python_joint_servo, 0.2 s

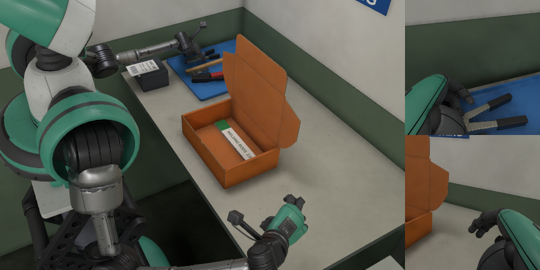R joints -10 19 44 110 87 -78 -27, 389 -377 141, 29 61 -74, 90 9 42, 66, tips 15 6 124, 24 87 126, 6 88 125, -10 40 66, -22 39 60. L joints 39 33 -20 56 -5 -58 112, 643 522 31, 58 1 -81, 1 -100 -1, 31, tips 15 -15 124, 15 -79 125, 6 -43 74, -10 -40 66, -22 -39 60. Torso joints 330. Base. Camera -45 -823 957, 34 65 -68, 88 -47 -1
right.servo_j([-0.171, 0.332, 0.763, 1.923, 1.513, -1.366, -0.474])
right.gripper.move(0.066)
right.move_thumb(0.015, 0.006, 0.124)
right.move_index(0.024, 0.087, 0.126)
right.move_middle(0.006, 0.088, 0.125)
right.move_ring(-0.010, 0.040, 0.066)
right.move_little(-0.022, 0.039, 0.060)
left.servo_j([0.678, 0.578, -0.342, 0.975, -0.086, -1.013, 1.958])
left.gripper.move(0.031)
left.move_thumb(0.015, -0.015, 0.124)
left.move_index(0.015, -0.079, 0.125)
left.move_middle(0.006, -0.043, 0.074)
left.move_ring(-0.010, -0.040, 0.066)
left.move_little(-0.022, -0.039, 0.060)
torso.move(0.330)
base.move(0.000, 0.000, 0.000)

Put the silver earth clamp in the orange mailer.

right.move_index(0.024, 0.087, 0.125)
right.move_ring(-0.010, 0.040, 0.067)
right.move_little(-0.021, 0.039, 0.059)
left.servo_j([0.682, 0.563, -0.346, 0.937, -0.106, -0.987, 1.977])
left.move_little(-0.021, -0.039, 0.060)
